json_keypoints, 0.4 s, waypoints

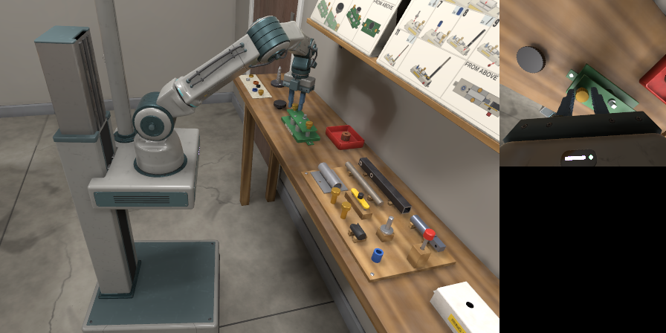R 537 314 70, 0 -1 -100, 80 -60 1, 32. Base. Camera 248 -942 679, 8 81 -58, 100 -6 6
{"arm": {"points": [537.4, 315.1, 189.5, 516.5, 329.2, 69.4, 557.6, 298.1, 69.7]}, "base": [0.0, 0.0, 0.000]}

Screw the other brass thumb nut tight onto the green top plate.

{"arm": {"points": [537.7, 315.5, 189.8, 523.7, 323.9, 69.8, 550.5, 303.6, 69.9]}}
